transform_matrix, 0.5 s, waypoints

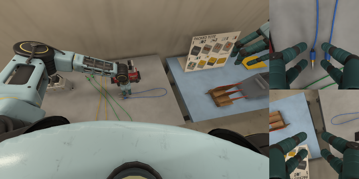R 382 -363 1268, 0 0 -100, 0 100 0, 24, tips 19 -20 131, 19 20 131, -19 20 131, -19 -20 131. L 389 78 910, 1 -5 -100, -97 -23 0, 24, tips 19 20 131, 19 -20 131, -19 -20 131, -19 21 131. Base. Camera 115 3 1509, 43 3 -90, 7 -100 0
right matrix: -1.000 0.000 -0.003 0.382 0.000 1.000 0.001 -0.363 0.003 0.001 -1.000 1.268; gripper: 0.024; thumb: 0.019 -0.020 0.131; index: 0.019 0.020 0.131; middle: -0.019 0.020 0.131; ring: -0.019 -0.020 0.131
left matrix: 0.227 -0.974 0.009 0.389 -0.973 -0.228 -0.049 0.078 0.050 0.002 -0.999 0.910; gripper: 0.024; thumb: 0.019 0.020 0.131; index: 0.019 -0.020 0.131; middle: -0.019 -0.020 0.131; ring: -0.019 0.021 0.131
base: 0.000 0.000 0.000

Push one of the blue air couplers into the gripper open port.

right matrix: -1.000 0.000 -0.002 0.380 0.000 1.000 0.000 -0.361 0.002 0.000 -1.000 1.269; thumb: 0.019 -0.019 0.130; index: 0.019 0.021 0.131; middle: -0.019 0.021 0.131
left matrix: 0.227 -0.974 0.010 0.389 -0.973 -0.228 -0.048 0.081 0.049 0.002 -0.999 0.909; index: 0.019 -0.021 0.130; ring: -0.019 0.020 0.131
